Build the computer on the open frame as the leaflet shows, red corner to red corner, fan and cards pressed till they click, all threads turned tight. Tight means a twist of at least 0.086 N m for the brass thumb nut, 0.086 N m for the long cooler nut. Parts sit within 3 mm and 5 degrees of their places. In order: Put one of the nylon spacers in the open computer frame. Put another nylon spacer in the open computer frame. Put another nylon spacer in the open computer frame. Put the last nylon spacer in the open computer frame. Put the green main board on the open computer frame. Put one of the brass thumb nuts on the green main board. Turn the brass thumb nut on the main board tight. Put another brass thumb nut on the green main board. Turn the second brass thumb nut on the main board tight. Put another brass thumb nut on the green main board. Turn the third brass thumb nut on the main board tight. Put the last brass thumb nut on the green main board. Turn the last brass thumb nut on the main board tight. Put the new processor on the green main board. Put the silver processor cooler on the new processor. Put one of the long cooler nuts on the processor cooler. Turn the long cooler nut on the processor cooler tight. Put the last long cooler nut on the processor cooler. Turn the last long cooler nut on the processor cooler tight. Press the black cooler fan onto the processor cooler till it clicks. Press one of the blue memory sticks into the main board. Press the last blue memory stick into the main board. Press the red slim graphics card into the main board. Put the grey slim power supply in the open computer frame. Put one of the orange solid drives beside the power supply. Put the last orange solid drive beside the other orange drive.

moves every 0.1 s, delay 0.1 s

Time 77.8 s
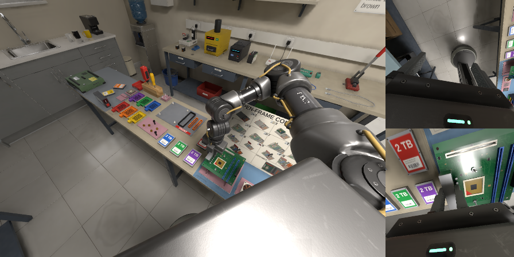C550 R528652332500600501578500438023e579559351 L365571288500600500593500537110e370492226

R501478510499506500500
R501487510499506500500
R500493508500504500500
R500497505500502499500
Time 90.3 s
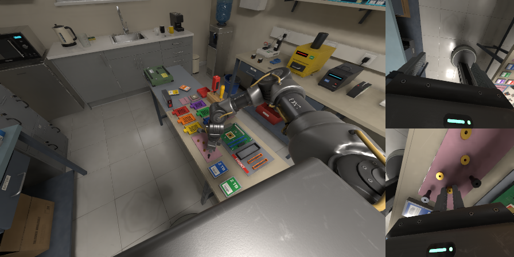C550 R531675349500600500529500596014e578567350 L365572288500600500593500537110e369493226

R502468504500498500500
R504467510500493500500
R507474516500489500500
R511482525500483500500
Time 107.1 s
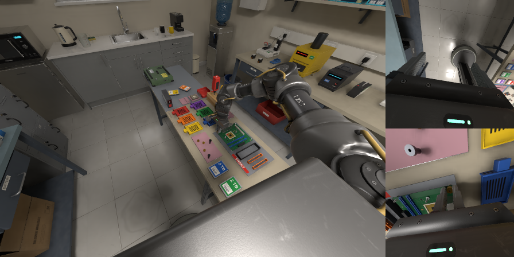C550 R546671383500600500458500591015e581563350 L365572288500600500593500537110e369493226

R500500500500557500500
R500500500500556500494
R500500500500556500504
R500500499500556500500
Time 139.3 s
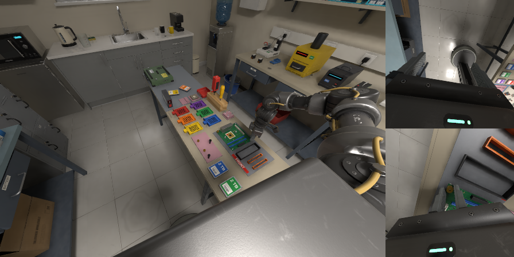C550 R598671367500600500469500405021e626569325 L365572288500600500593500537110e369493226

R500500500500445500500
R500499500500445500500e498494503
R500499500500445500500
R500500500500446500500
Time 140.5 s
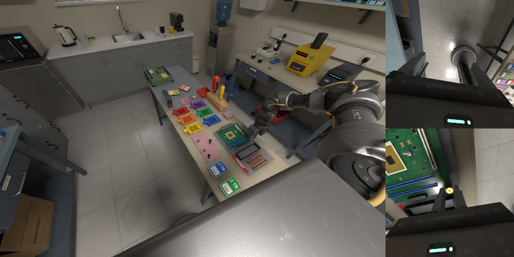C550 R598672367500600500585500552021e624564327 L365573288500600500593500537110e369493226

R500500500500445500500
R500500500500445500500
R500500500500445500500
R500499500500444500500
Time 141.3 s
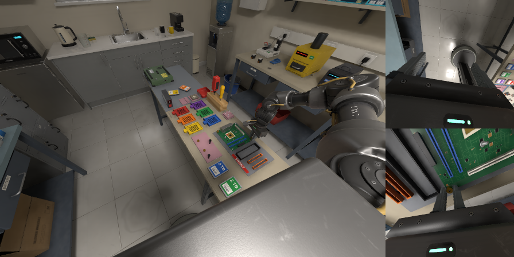C550 R598671367500600500483500599015e623561329 L365572288500600500593500537110e369493226

R500500501500557500500
R500500500500557500500
R500500500501556500495
R500500500501556500500
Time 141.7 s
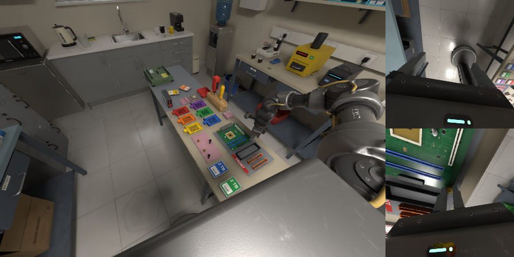C550 R598671367500600500562500579015e624563327 L365572288500600500593500537110e369493226

R500500500500556500500
R500500500500556500500
R500500500500556500504
R500500500500556500500e500502500
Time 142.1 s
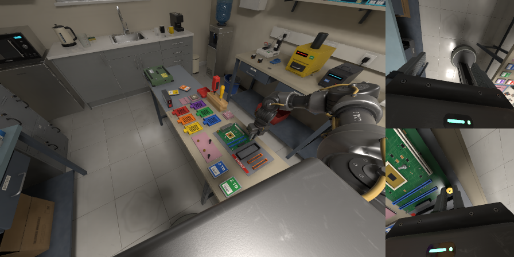C550 R598671367500600500600500508014e625566326 L365572288500600500593500537110e369493226

R500500500500557500500
R500500500500557500500
R500500500500556500500
R500500500500556500500
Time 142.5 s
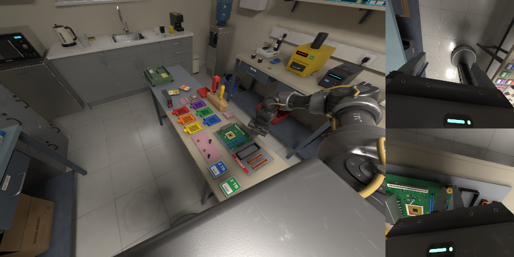C550 R598671367500600500572500431014e626567325 L365572288500600500593500537110e369493226

R500500500500556500500
R500500500500557500500e500502500
R500500500500557500500
R499500500500557500500
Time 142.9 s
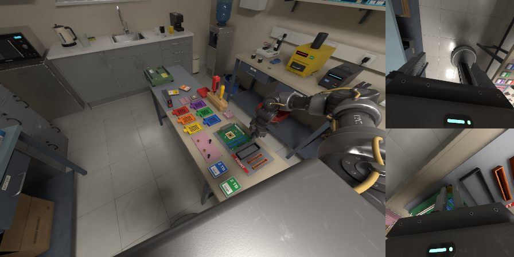C550 R598671367500600500498500400014e626569324 L365572288500600500593500537110e369493226

R499500500500556500500
R500499501500556500500
R500499501500557500500
R500499501500557500500e501501498
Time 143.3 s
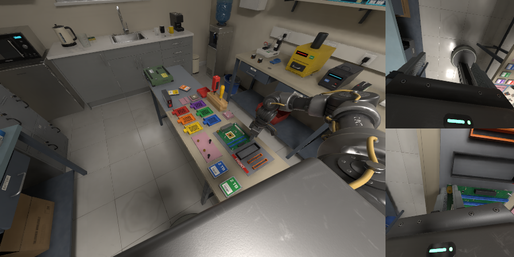C550 R598671367500600500425500434014e626571324 L365572288500600500593500537110e369493226

R500499501500556500500
R500499501500556500500
R500499500500557500500
R500499500501556500500
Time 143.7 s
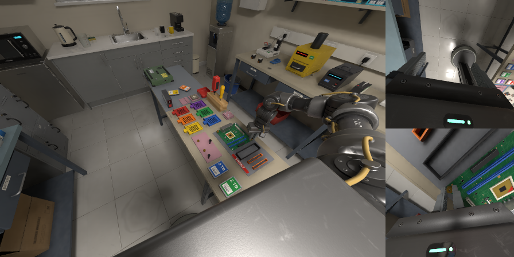C550 R598672367500600499401500511014e626572323 L365572288500600500593500537110e369493226

R500499500501553500500
R500499500500533500500e500499500
R500499500500513500500
hold
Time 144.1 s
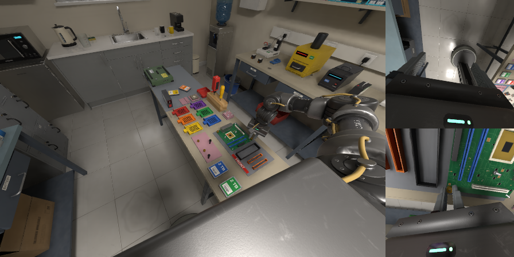C550 R598672367500600500425500566014e627574322 L365573288500600500593500537110e369493226

hold
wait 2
R500500500500477500510
R500500500500453500506
R500500500500444500500
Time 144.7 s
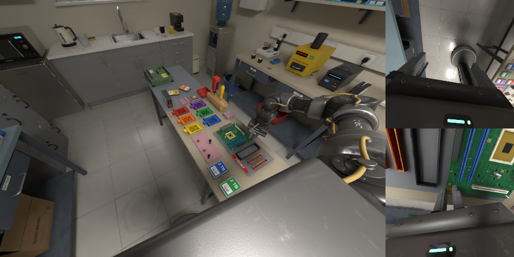C550 R598672367500600500418500557014e627573322 L365573288500600500593500537110e369493226

R500500500500444500500
R500500500500444500500
R500500499500443500500e499493503
R499500500500444500500
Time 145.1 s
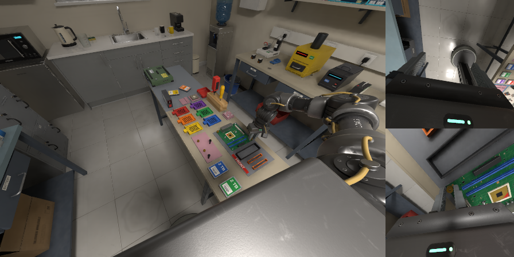C550 R598672367500600500402500478020e627572323 L365573288500600500593500537110e369493226

R500499500500444500500
R500500500500443500500
R500500500500444500500
R500500500500444500500
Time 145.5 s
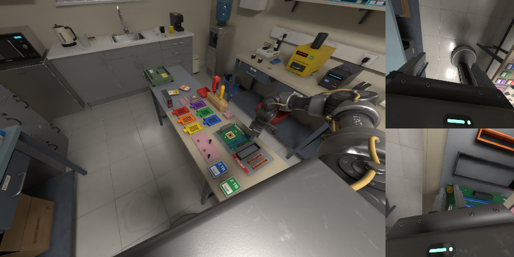C550 R598672367500600500451499413020e626570324 L365572288500600500593500537110e369493226

R500500500500444500500
R500500500500444500500e499494502
R500500499500444500500
R500499500500444500500
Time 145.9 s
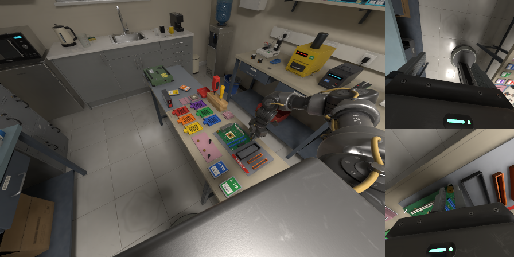C550 R598672367500600499531499405020e626569325 L365572288500600500593500537110e369493226

R500500500500444500500
R500500500500444500500
R500500500500443500500e498494503
R500500500500443500500
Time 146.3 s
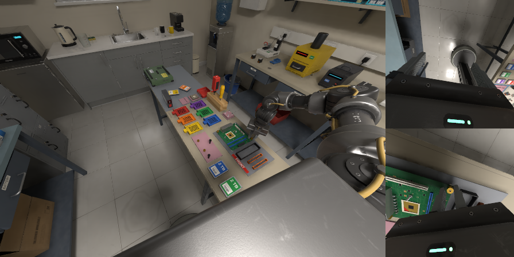C550 R598671367500600500591499458020e625567326 L365572288500600500593500537110e369493226

R500499500501444500500
R500499500500444500500
R500500500500444500500
R500500500500443501500
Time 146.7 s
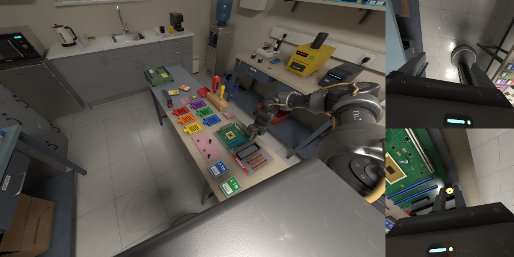C550 R598671367501600500592499539020e625565326 L365572288500600500593500537110e369493226

R500500500500445500500e498493503
R500500500500444500500
R499499500500443500500
R500500499500443500500
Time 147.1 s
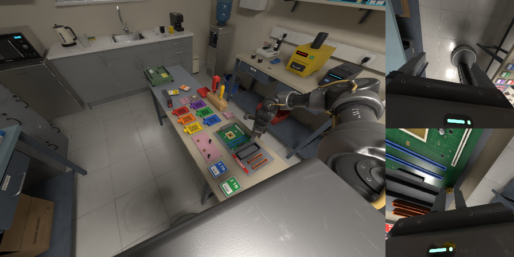C550 R598671367500600501533499594020e624563327 L365572288500600500593500537110e369493226

R500500500500452500490
R501500500500491500500
R500500500500532500500
R500500501500553500500
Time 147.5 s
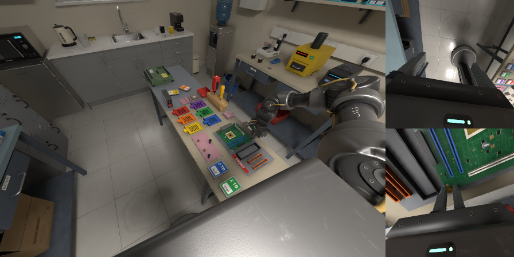C550 R598671367500600500477500597014e624562328 L365572288500600500593500537110e369493226

R500500500500557500500e500502500
R500500500500556500495
R500500500500557500500
R500500501500556500500
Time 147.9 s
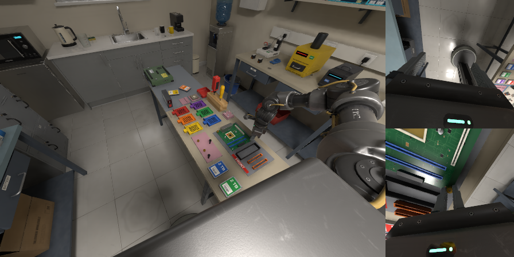C550 R598672367500600500554500584014e624564327 L365572288500600500593500537110e369493226

R500500501500555500500
R500500500500557500500
R500500500500556500500
R500500500500556500500
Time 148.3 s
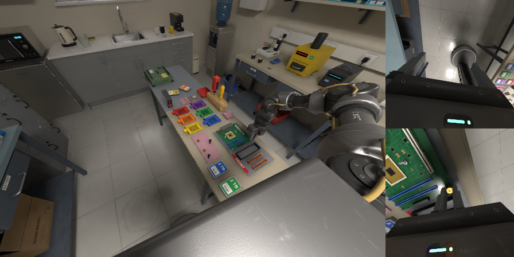C550 R598672367500600500599500516014e625566326 L365572288500600500593500537110e369493226

R500500500500556500500e500501500
R500499500500556500500
R500499500500556499500
R500499500500557499500
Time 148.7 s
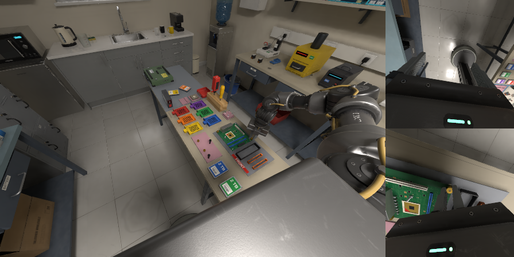C550 R598672367500600500579500438014e625567325 L365572288500600500593500537110e369493226

R500499500500556500500
R500499500500555500500
R500499500500556500500
R500499500500557500500e500502500
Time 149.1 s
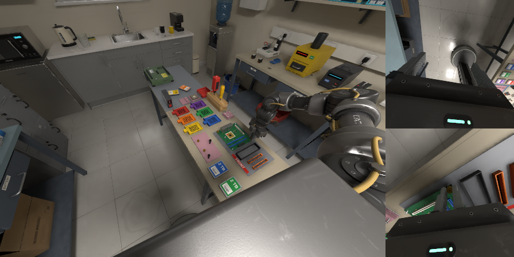C550 R598672367500600499508499400014e626569324 L365572288500600500593500537110e369493226

R500499500500556500500
R500499500500556500500
R500499500500556500500
R500499500500555500500
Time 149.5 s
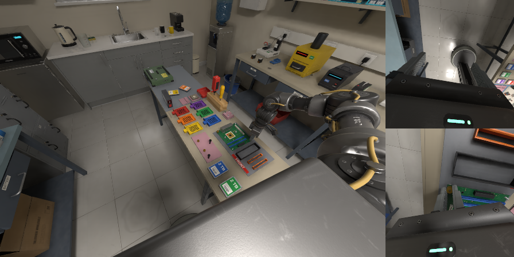C550 R598672367500600500430499428014e626571324 L365572288500600500593500537110e369493226

R500499500500556500500
R500499500500557500500e500501500
R500499500500556500500
R500499501500557500500
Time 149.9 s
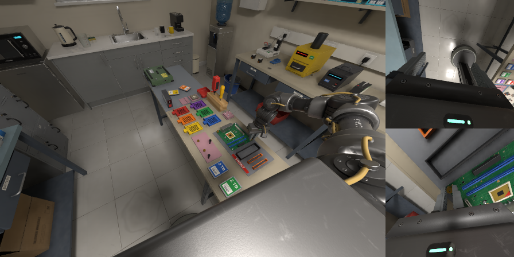C550 R598672367499600500400499502014e627572323 L365572288500600500593500537110e369493226

R500499501500552500500
R500499501500533500500
hold
R500499500500502500500
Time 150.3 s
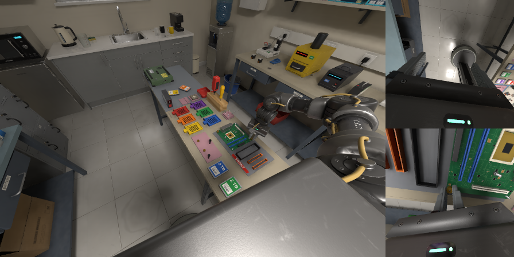C550 R598672367499600500425500566014e627574322 L365572288500600500593500537110e369493226

hold
hold
R500499500500477500510
R500500500500453500506
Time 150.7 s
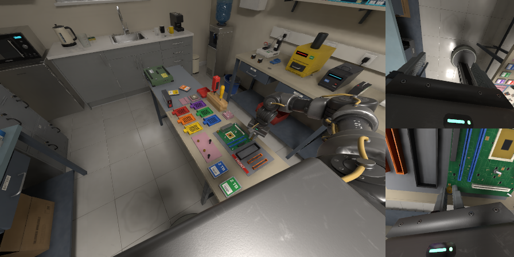C550 R598672367499600500426500567014e627574322 L365572288500600500593500537110e369493226

R500500500500444500500e498494504
R500500500500444500500
R500499500500444500500
R500500499500445500500
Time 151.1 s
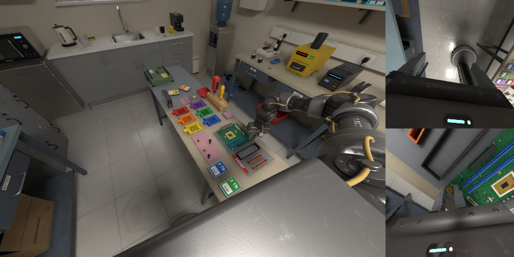C550 R598672367500600500400500499020e626572323 L365572288500600500593500537110e369493226

R500500500500444500500
R500500500500443500500
R500500500500444500500
R500500499500444500500e500494501
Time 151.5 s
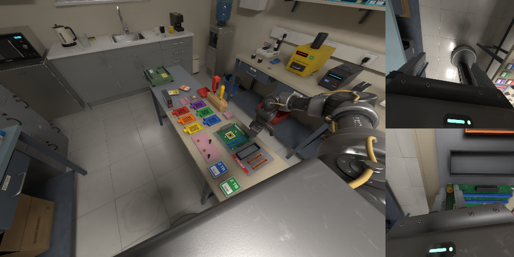C550 R598672368500600500433500426020e626571324 L365572288500600500593500537110e369493226

R500499500500444500500
R500500500500443500500
R500500499500444500500
R500500500500445500500
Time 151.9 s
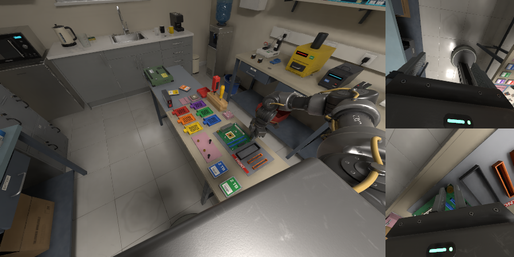C550 R598672367500600499511499401020e626569325 L365572288500600500593500537110e369493226

R500500500500444500500e498495503
R500500500500443500500
R500499500500444500500
R500500500500444500500
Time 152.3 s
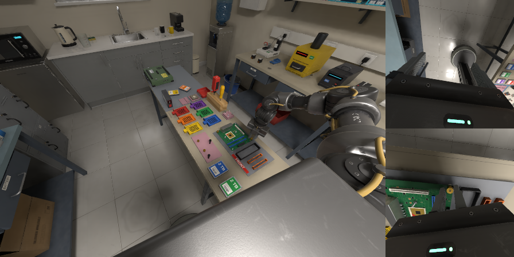C550 R598672367501600500580499441020e625568325 L365572288500600500593500537110e369493226

R500500500500444500500e499494502
R500500500500444500500
R500499500500443500500
R500500500500444501500
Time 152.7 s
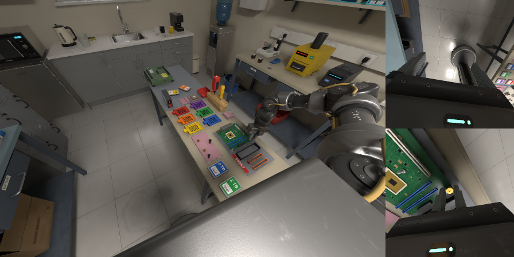C550 R598672367501600500598499520020e625565326 L365572288500600500593500537110e369493226

R500500500500443500500
R500499500500444500500e497494504
R499500500500445500500
R499500500500444500500
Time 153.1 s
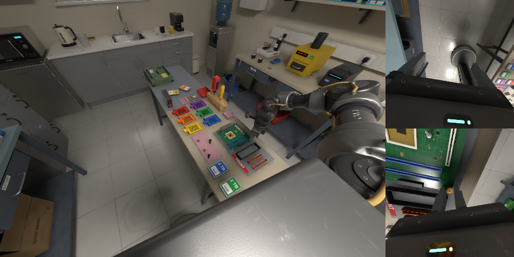C550 R598672367500600500552500586020e624564327 L365572288500600500593500537110e369493226

R500500500500444500500
R501499500500452500490
R501500500500490500500
R500500500500531500500
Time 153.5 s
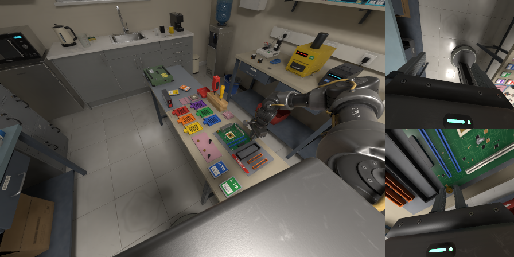C550 R598672367500600500476500597020e624562328 L365572288500600500593500537110e369493226

R499500500500552500500e500502500
R499500500500557500500
R500500501500556500495
R500500501500557500500
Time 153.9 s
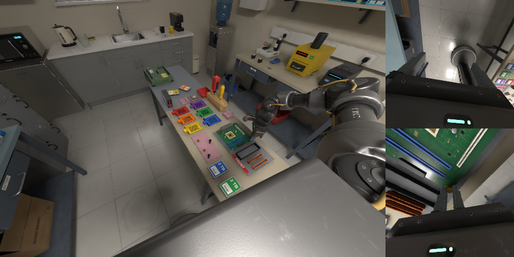C550 R598671367500600500536500593014e624563327 L365572288500600500593500537110e369493226

R500500501501557500500
R500500501501556500500
R500500501500556500500
R500500501500556500500e501502498
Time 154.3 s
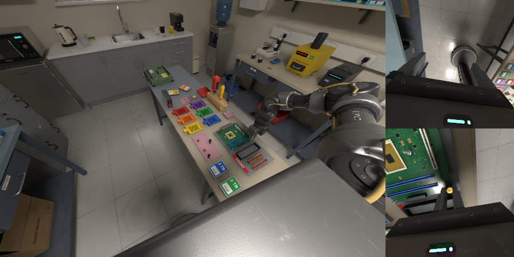C550 R598672367500600500593500536014e625565326 L365572288500600500593500537110e369493226

R500500501501556500500
R500500501501556500500
R500500501500557500500
R500500501500557500500
